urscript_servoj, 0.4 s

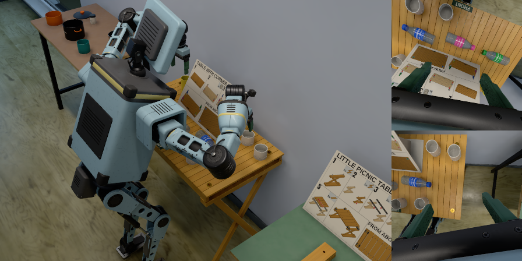R joints 21 96 31 130 105 -88 28, 379 -368 1097, 31 13 -94, 28 -96 -4, 93. L joints 146 35 -93 111 -61 94 -98, 405 125 1127, 0 0 -100, -8 100 0, 93. Torso joints 418. Base. Camera -629 -1434 2251, 45 63 -63, 81 -59 -1
servoj([0.3640, 1.6688, 0.5481, 2.2675, 1.8350, -1.5395, 0.4908]) # right
rq_move(39) # right
servoj([2.5481, 0.6058, -1.6198, 1.9405, -1.0695, 1.6490, -1.7156]) # left
rq_move(39) # left
set_torso([0.418])
set_base([0.000, 0.000, 0.0000])

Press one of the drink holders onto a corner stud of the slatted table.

servoj([0.2864, 1.3767, 0.3942, 2.4073, 1.4655, -1.3746, 0.3505]) # right
servoj([2.4523, 0.5677, -1.6696, 2.1240, -1.1815, 1.5046, -1.4866]) # left
set_base([0.000, 0.000, 0.0001])
